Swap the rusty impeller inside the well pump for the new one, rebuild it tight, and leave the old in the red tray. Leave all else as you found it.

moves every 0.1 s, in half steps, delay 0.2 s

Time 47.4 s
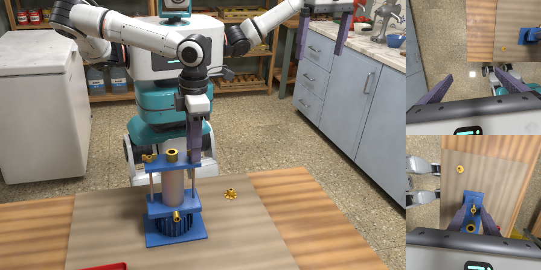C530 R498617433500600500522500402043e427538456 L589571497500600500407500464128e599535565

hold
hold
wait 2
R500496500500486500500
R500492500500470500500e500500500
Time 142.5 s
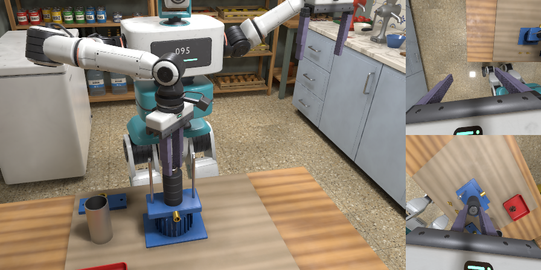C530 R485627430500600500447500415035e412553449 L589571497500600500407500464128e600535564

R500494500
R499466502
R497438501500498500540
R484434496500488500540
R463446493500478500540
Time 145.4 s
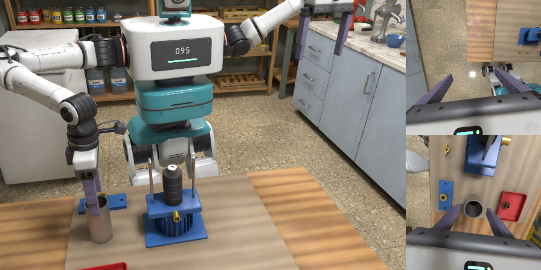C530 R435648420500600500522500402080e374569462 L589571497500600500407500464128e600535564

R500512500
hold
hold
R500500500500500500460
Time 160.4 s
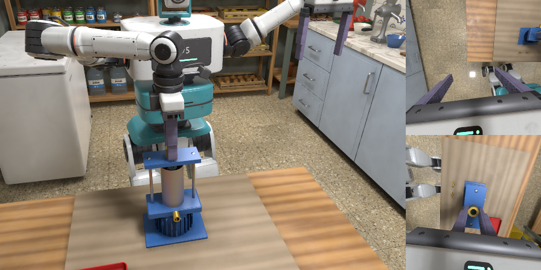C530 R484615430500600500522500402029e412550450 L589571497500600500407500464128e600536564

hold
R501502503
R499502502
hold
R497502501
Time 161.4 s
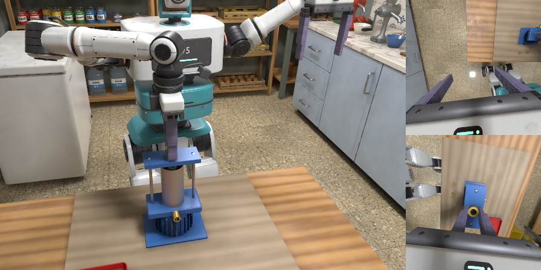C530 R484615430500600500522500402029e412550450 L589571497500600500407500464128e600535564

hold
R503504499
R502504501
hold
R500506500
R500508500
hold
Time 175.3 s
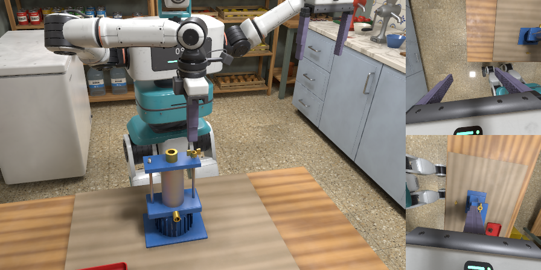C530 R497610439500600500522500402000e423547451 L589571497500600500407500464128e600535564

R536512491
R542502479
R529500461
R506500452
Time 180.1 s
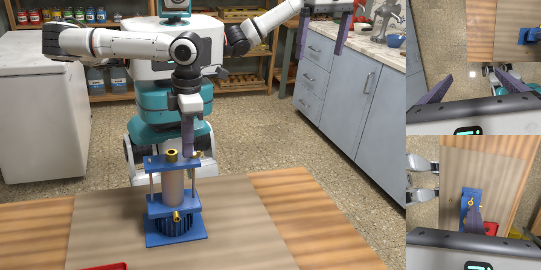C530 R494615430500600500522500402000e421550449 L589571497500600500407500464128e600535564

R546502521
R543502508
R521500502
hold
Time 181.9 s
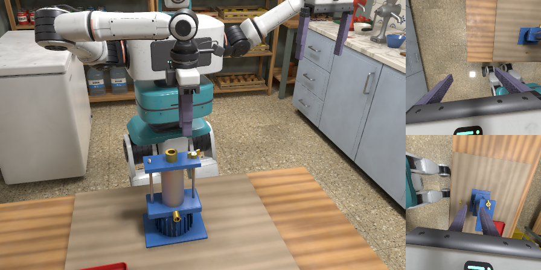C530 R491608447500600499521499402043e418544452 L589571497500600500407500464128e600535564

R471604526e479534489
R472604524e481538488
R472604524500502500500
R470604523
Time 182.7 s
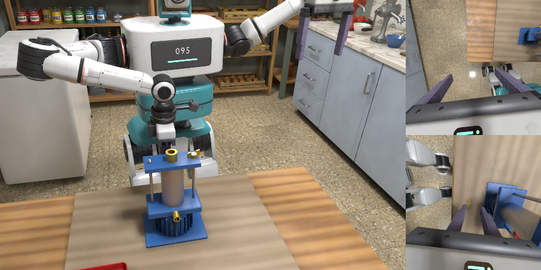C530 R477652459500600500518500402043e406561448 L589571497500600500407500464128e600535564

R488538510500502500500
R496512503
hold
hold
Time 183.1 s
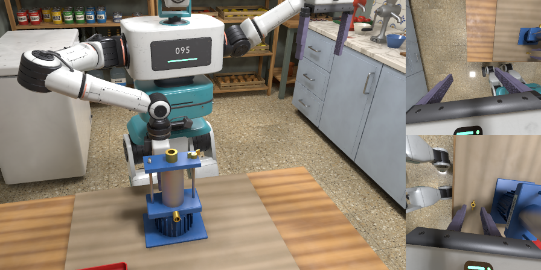C530 R473664462500600500517500402043e406568447 L589571497500600500407500464128e600535564

hold
R500530500
R500560500500498500500
R502558501
R500540500
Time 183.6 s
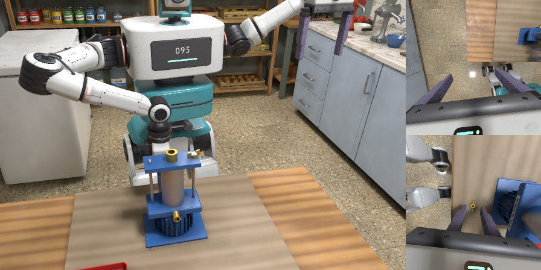C530 R473669462500600500518500402043e406569446 L589571497500600500407500464128e600535564

R500520500
hold
hold
R500500500500500500460
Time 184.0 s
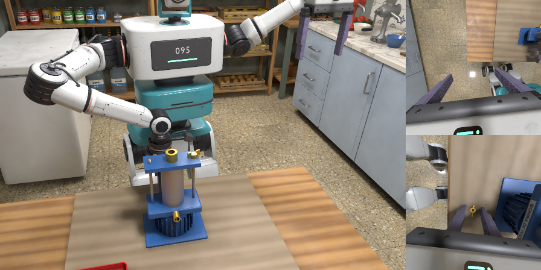C530 R473676462500600500518500402043e409575445 L589571497500600500407500464128e600535564

R500500500500500500460
R500500500500500500460
R500500500500500500470
hold
hold
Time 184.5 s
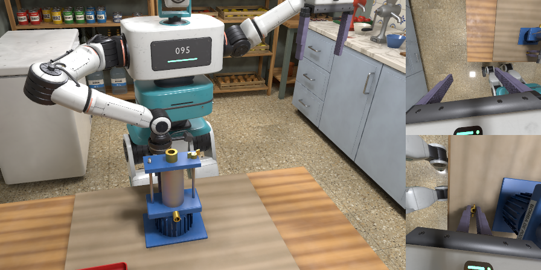C530 R473676462500600500518500402016e409575445 L589571497500600500407500464128e600535564

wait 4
R500486500
R500468500
R500438496e486460506
R500414487e477448511
R497402479e470448514
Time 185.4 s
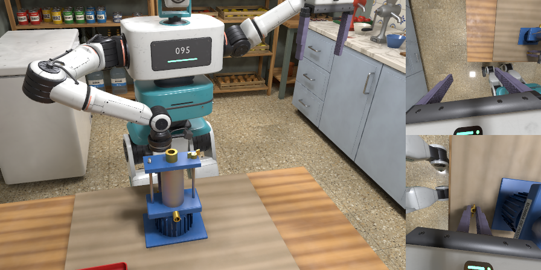C530 R473673462500600500518500402016e408573446 L589571497500600500407500464128e600535564

R498402472502498501500e472452515
R498402468e478458516
R499404466e480458517
R498404468500498500500
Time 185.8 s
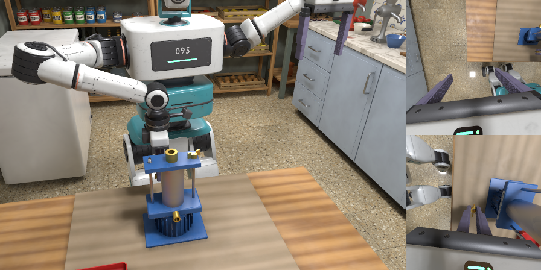C530 R473653458500600500519500402016e402562449 L589571497500600500407500464128e600535564

R498402468
R498402468
R498404468
R498404468499498502500
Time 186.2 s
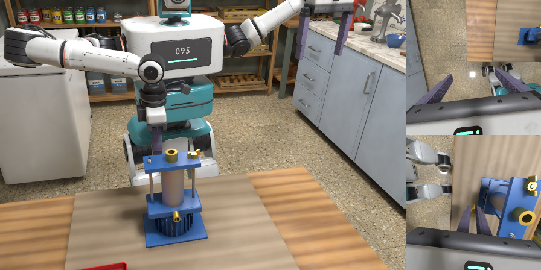C530 R473631450501600500520500402016e398554453 L589571497500600500407500464128e600535564

R498406463e509464513
R498424445e512472508
R496450428e513490500
R495498426500498500500e513508491
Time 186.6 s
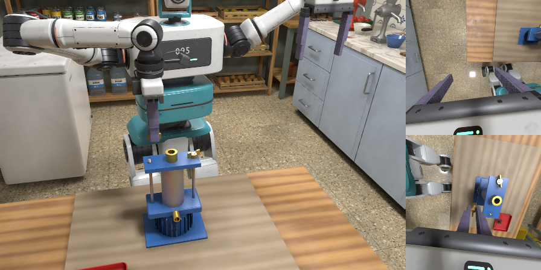C530 R472609443500600500521500402016e398547455 L589571497500600500407500464128e600535564

R496538437
R498550463
R499542488
R500524500
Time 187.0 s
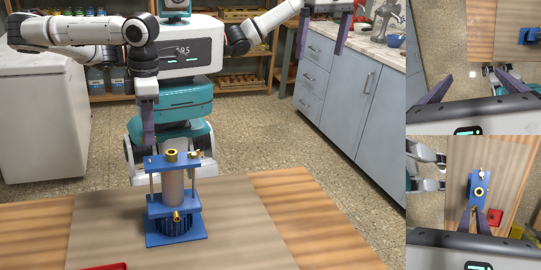C530 R471607428500600501522501402016e401548454 L589571497500600500407500464128e600535564

hold
hold
hold
hold
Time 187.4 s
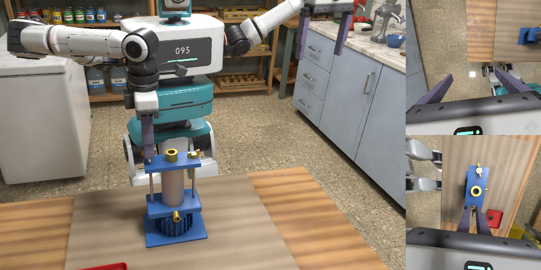C530 R471613427500600500522500402016e401550453 L589571497500600500407500464128e600535564

hold
R501500503
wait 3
R500502500
R499508497
R498516499
R500520500
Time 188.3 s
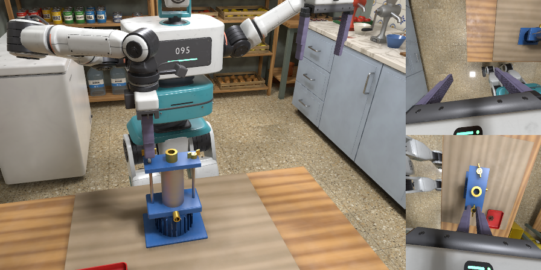C530 R471613427500600500522500402016e401550453 L589571497500600500407500464128e600535564

R500514500
R500506500
hold
hold
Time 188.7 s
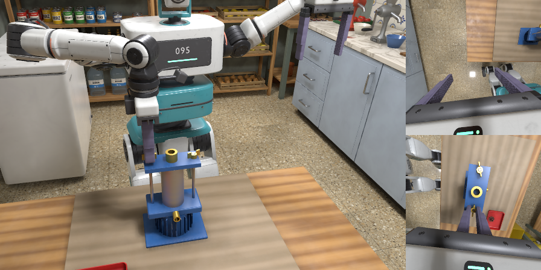C530 R471616427500600500522500402016e400552452 L589571497500600500407500464128e600535564

R500500500500500500510
R500500500500500500509
hold
hold
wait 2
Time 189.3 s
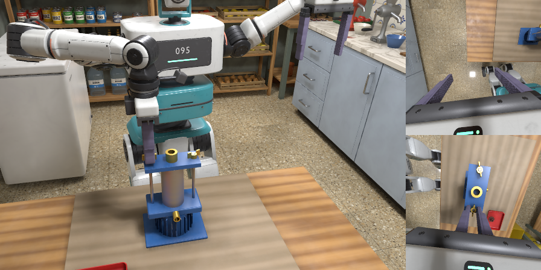C530 R471617427500600500522500402026e400552452 L589571497500600500407500464128e600535564

R500486500
R500462500
R501454498500500500475
R501470498
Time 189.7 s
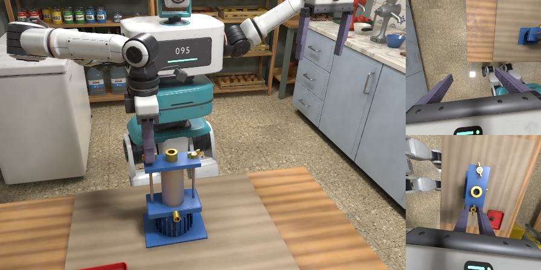C530 R471614427500600500522500402024e400551452 L589571497500600500407500464128e600535564

R501486494
R502494487
R504498484
R504500484
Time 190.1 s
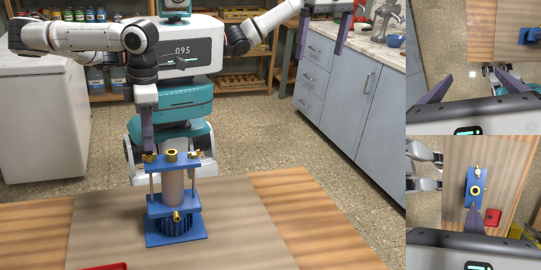C530 R471608426500600500522500402000e401549453 L589571497500600500407500464128e600535564

R503502486
R503504486
R504508488
R504512493
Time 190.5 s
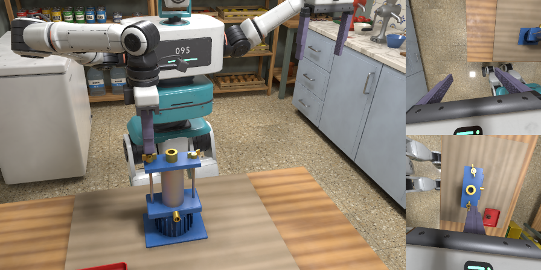C530 R472608422500600500522500402000e403549452 L589571497500600500407500464128e600535564

R502518496
R501526498
R487524503
R466510510e463500511
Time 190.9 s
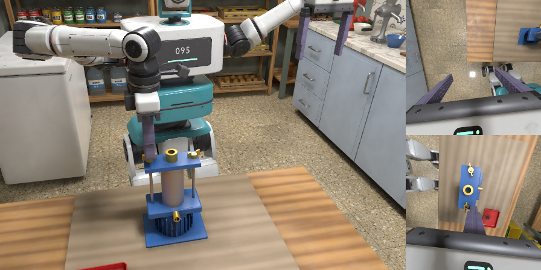C530 R472612421500600500522500402000e404551452 L589571497500600500407500464128e600535564

R459502524
R471498539
R494500548
R521500547
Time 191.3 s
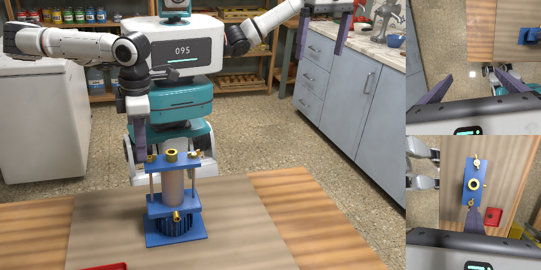C530 R466614424500600500522500402000e398551453 L589571497500600500407500464128e600535564

R539500529
R550500507
R545500482
R531500462
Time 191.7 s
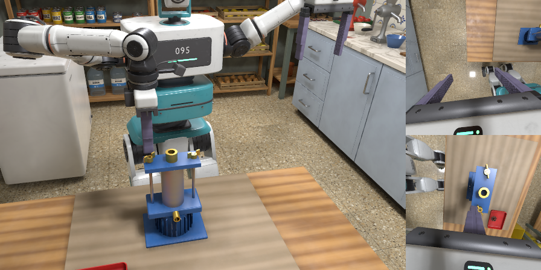C530 R471614432500600500522500402000e398550454 L589571497500600500407500464128e600535564

R508502453
R481502453
R462500469e474500507
R451500491
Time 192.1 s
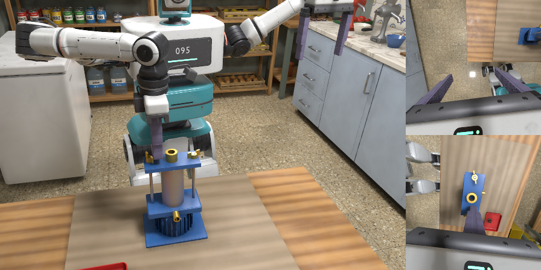C530 R476614424500600501522501402000e406551451 L589571497500600500407500464128e600535564

R453500517
R468500537
R490500546
R516500548
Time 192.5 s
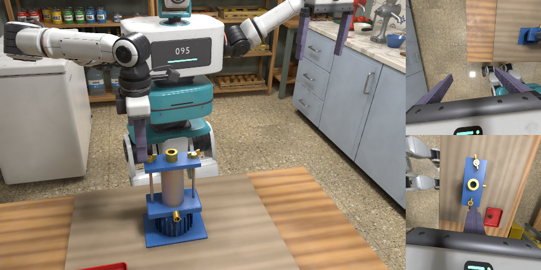C530 R467614424501600500522500402000e398552453 L589571497500600500407500464128e600535564

R537500532
R551500510
R547500486
R531502464
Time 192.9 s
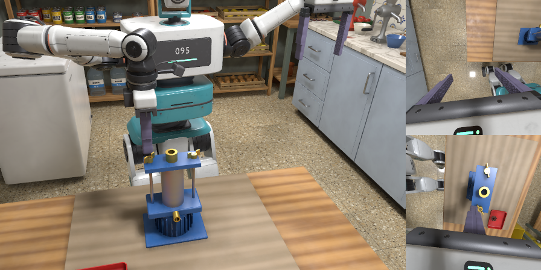C530 R471614432500600500522500402000e398551454 L589571497500600500407500464128e600535564

R510502454
R487500451
R465500467e478502504
R450500488e459500511
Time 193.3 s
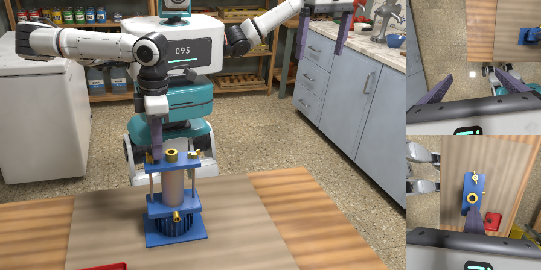C530 R476615425500600501522501402000e406551451 L589571497500600500407500464128e600535564

R452500511e453500514
R465500534
R487502547
R512500551
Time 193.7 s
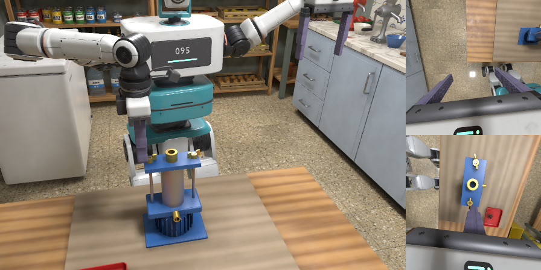C530 R467615424501600500522500402000e399551453 L589571497500600500407500464128e600535564

R534500535
R549500514
R550500490
R537500467
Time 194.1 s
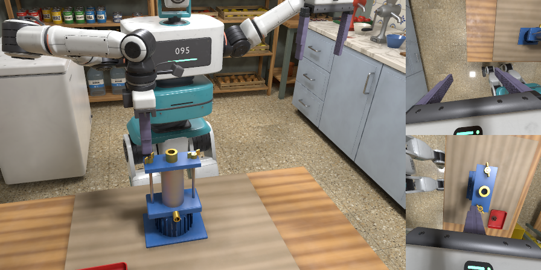C530 R470615432500600500522500402000e397551454 L589571497500600500407500464128e600535564

R515502454
R490502450
R467500463
R452500485
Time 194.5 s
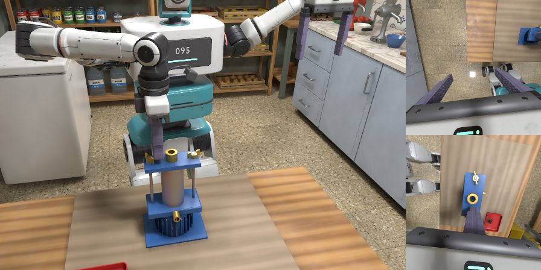C530 R476615425500600501522501402000e406551451 L589571497500600500407500464128e600535564

R451500509e453498514
R461500532e455494518
R484500546
R508500551
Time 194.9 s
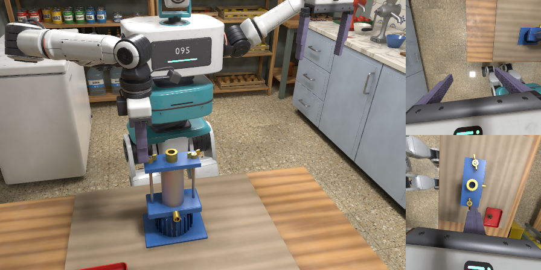C530 R467615423501600500522500402000e399552453 L589571497500600500407500464128e600535564

R530500538
R547502517
R550502494
R541500472
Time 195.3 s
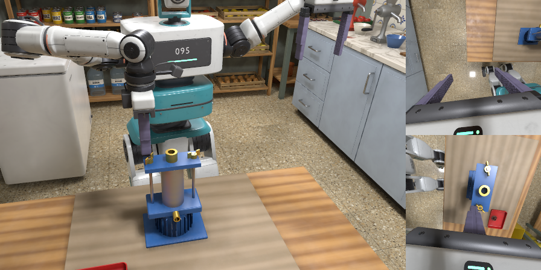C530 R470615432500600500522500402000e397551454 L589571497500600500407500464128e600535564

R518500455
R494500450
R471500461
R454500479
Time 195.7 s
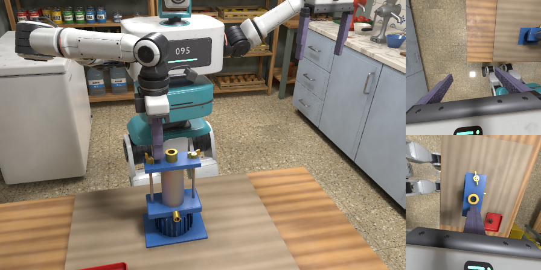C530 R476615425500600501522501402000e406551451 L589571497500600500407500464128e600535564

R456502494
hold
R496500500
hold
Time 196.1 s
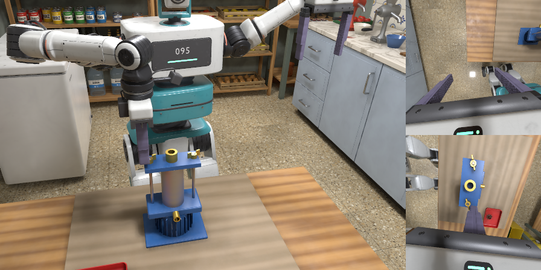C530 R468615421500600500522500402000e400553452 L589571497500600500407500464128e600535564

hold
R500486500
R502474501500500500540e504482506
R501474503500498500540
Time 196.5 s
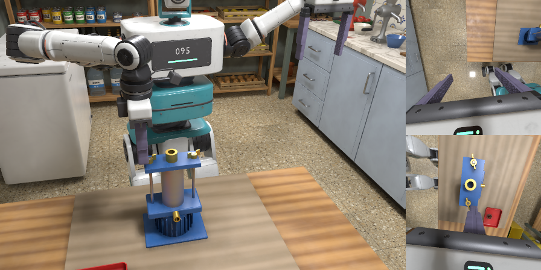C530 R468615421500600500522500402000e400553452 L589571497500600500407500464128e600535564

R501484503500496500540
R504490504500494500540
R505494507500492500524
R505496512500492500500
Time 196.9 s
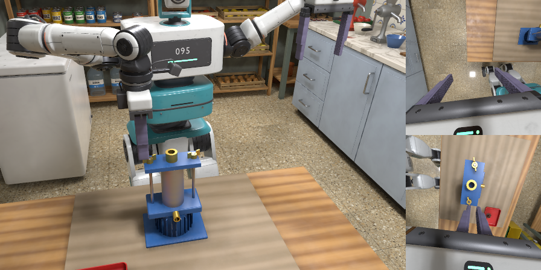C530 R468610422500600500524500403027e400550453 L589571497500600500407500464128e600535564

R505500512500492500500
R505500512500492500500
R505502512500492500500
R506502510500492500500
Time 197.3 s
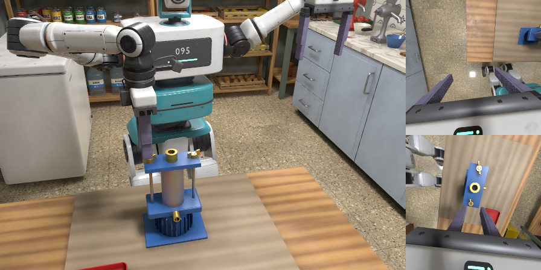C530 R470610424500600500530500405041e401549453 L589571497500600500407500464128e600535564

R506506510500492500500
R505510507500494500500
R503514504500494500500
R499530502
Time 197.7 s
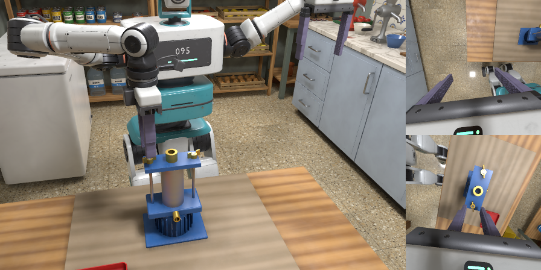C530 R471611426500600500536500407041e401550453 L589571497500600500407500464128e600535564

R499542502
R500530500
hold
R500500500
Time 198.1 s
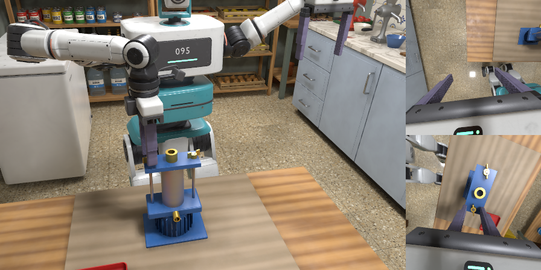C530 R471617427500600500538500407041e400552452 L589571497500600500407500464128e600535564

R500500500500500500460
hold
hold
hold
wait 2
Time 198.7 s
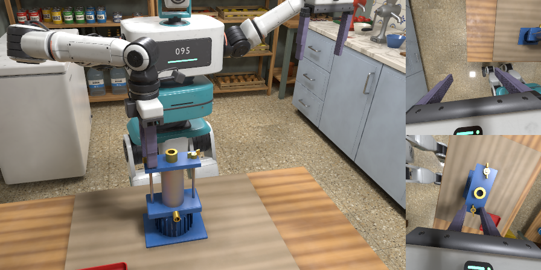C530 R471618427500600500537500407032e400553452 L589571497500600500407500464128e600535564

hold
hold
R500500500500506500500
R500500500500536500500
R500500500500566500500
